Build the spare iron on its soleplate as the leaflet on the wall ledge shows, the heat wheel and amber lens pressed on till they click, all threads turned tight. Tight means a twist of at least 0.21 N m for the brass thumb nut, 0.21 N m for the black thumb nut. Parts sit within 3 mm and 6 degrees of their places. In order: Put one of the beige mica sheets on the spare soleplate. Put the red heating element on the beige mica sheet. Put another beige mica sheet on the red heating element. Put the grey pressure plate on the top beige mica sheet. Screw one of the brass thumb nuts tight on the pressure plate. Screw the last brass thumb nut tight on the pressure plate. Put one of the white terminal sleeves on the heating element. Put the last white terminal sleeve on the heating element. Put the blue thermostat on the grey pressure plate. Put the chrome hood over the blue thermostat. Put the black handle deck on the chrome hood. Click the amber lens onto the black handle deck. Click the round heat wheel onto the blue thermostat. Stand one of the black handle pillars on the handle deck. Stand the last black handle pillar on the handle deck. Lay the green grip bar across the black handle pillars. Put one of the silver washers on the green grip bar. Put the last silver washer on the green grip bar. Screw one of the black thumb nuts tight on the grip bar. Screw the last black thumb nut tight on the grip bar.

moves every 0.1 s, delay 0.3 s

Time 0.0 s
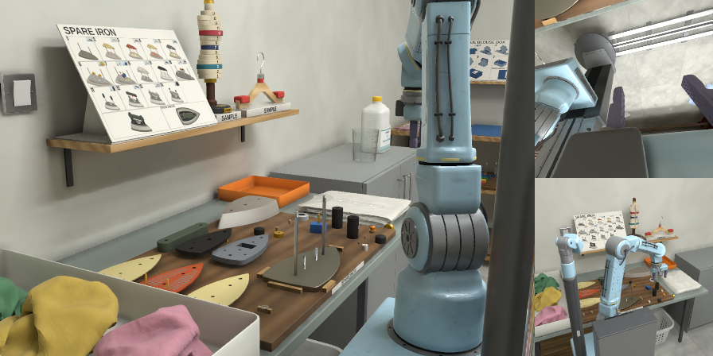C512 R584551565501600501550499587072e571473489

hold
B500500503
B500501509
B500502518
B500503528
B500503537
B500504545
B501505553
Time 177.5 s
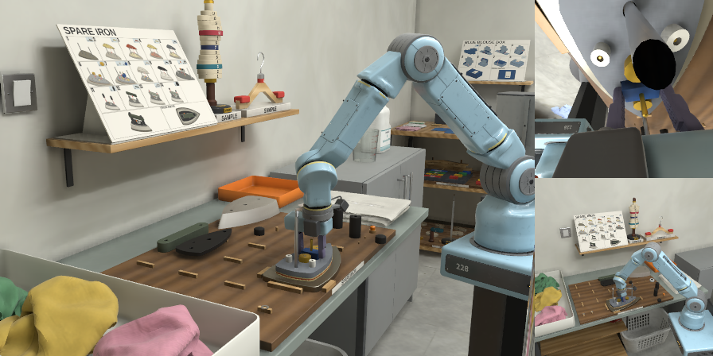C512 R529613555506599512414499551043e579502557

hold
R501481500
R499463501
R489456513
R477462528500500500460
R469478540499500500460
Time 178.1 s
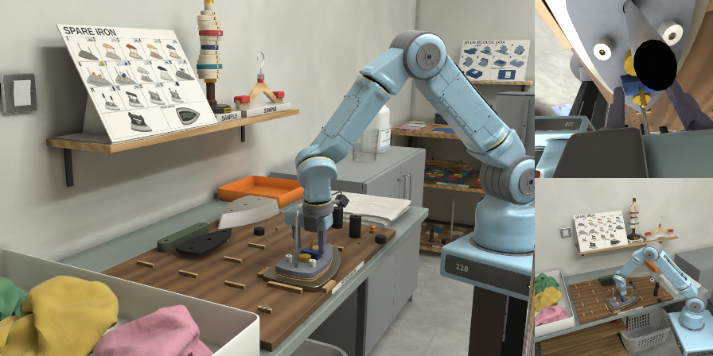C512 R529608555507599512414499551051e580500558

R468493547499500501460
R475504555500499503462
R485507559501499505500
R493507560500500505500
R496509561500500505500
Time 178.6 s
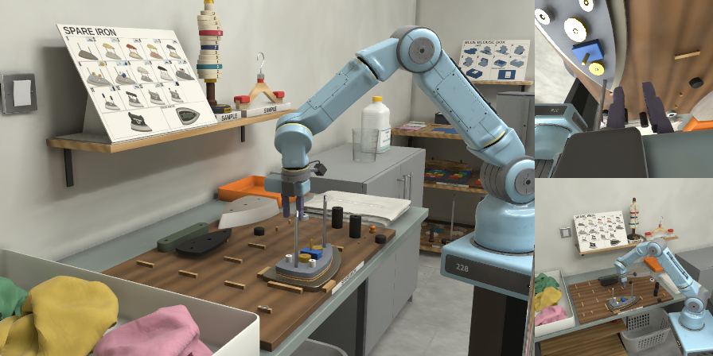C512 R516595574505599512414499551017e581497568

R499509562500499506500
R501509561501499506500
R501509561501500506500
R501510562500500506500
R502509561500499506500
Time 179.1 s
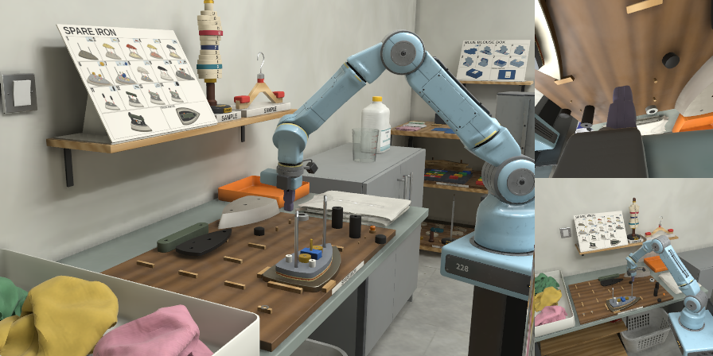C512 R513599604496599512414491549000e578499585

R501509561500499506500
R500509561500500505500
R499509561500500505500
R497508560501500505500
R496507559500500504500
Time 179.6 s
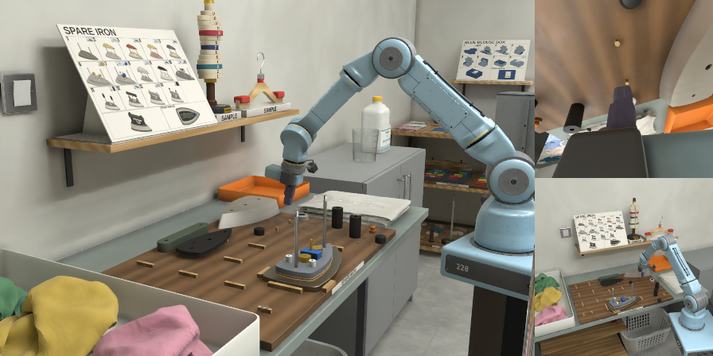C512 R515604641485598513415481548000e579502606

R495506550500500503500
R495504539
R496502520
hold
R500500500500500501500
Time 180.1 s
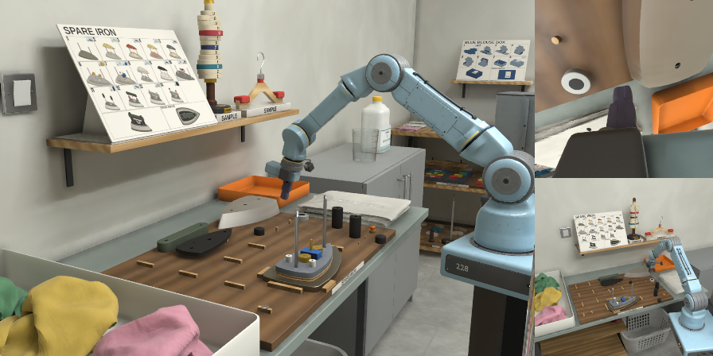C512 R513608672478597513416475548000e581512627

hold
hold
hold
hold
R500510500
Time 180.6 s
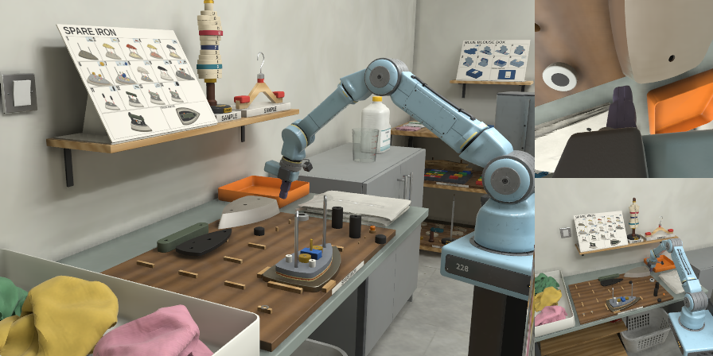C512 R513609675478597513416474548000e581515631

R501518500
R499515501
R495507502
R490502506
R487501511
R486500513
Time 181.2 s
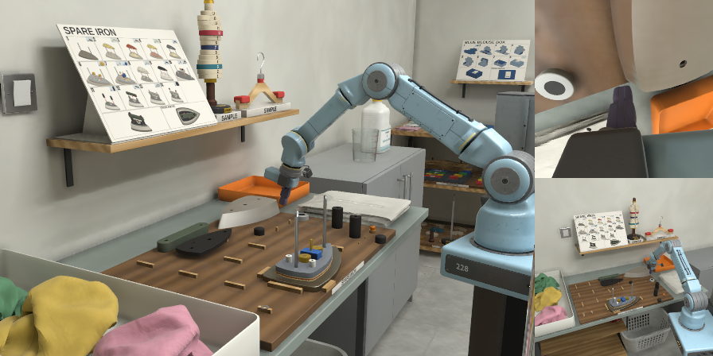C512 R513614675478597513416474548000e579518632

R485501513
R485502511
R485501510
R485500509
R485501509
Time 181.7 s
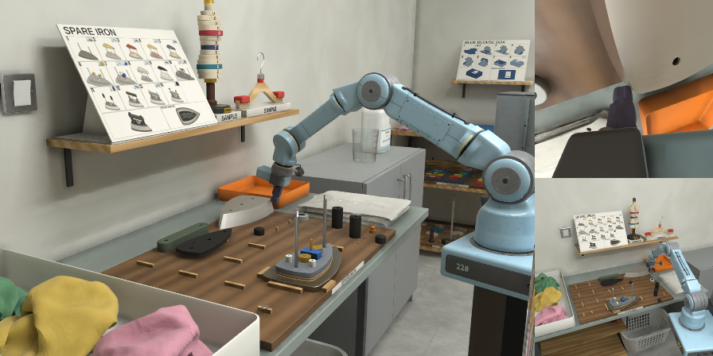C512 R506614681478597513416474548000e576525634

R484501509
R485502507
R489502504
R495502502
R502499501
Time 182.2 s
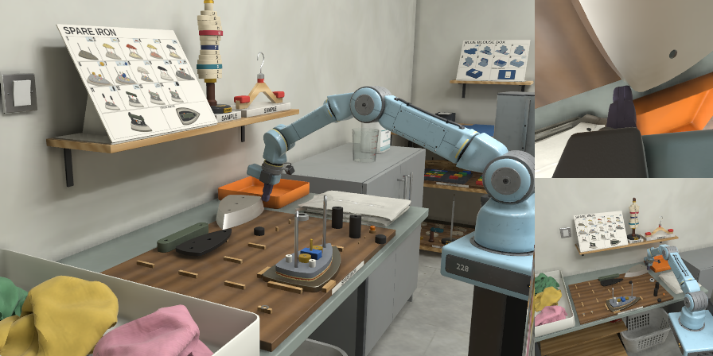C512 R499613686478597513416474548000e572534636

R506494500
R505494500
hold
hold
hold
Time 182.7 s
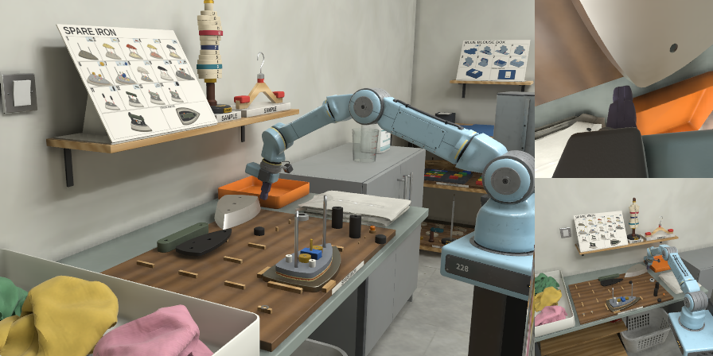C512 R498612687478597513416474548000e572535637

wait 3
R500488500
R496479503500499503500
R475484513502495517500
R453495525504491531500
R447499530504491536500
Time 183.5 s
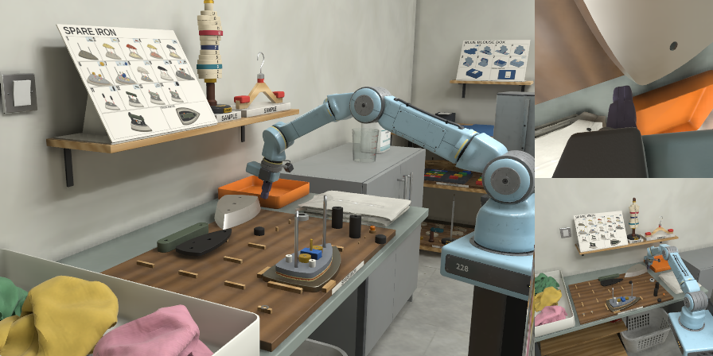C512 R498610687478597513416474548000e572533636

R456501526502494531500
R470504519501497521500
R485504510500499511500
hold
hold
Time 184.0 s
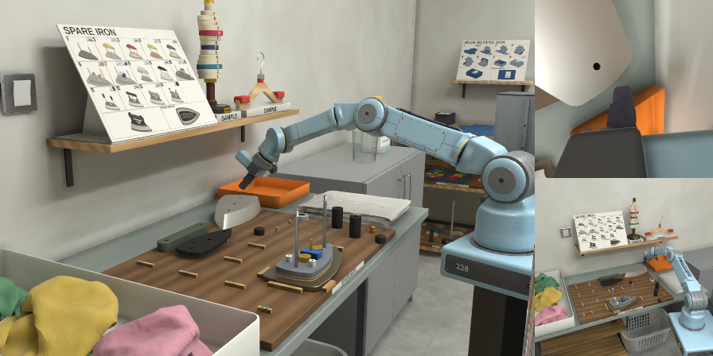C512 R480606697439578513430439537000e577547649

R500501500
hold
hold
hold
R500510500
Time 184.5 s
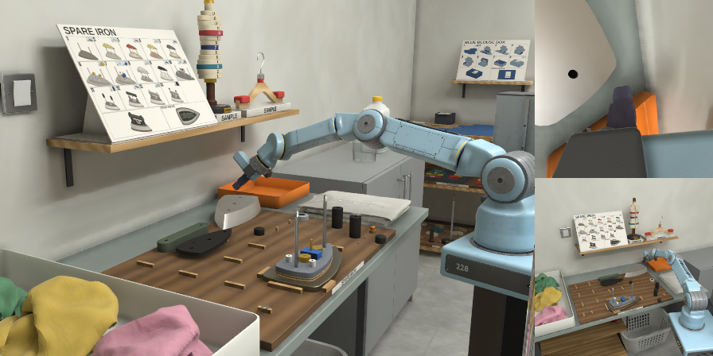C512 R474607701428568512439429535000e577553651

R501518500
R501516499
R500506496
R497502491
R494500487
R493499486
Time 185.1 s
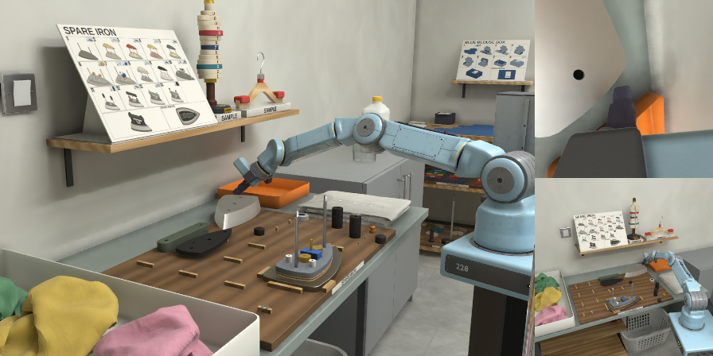C512 R474612701428569511438430535000e577556652

R493500486
R493500486
R494500486
R495500490
R498500496
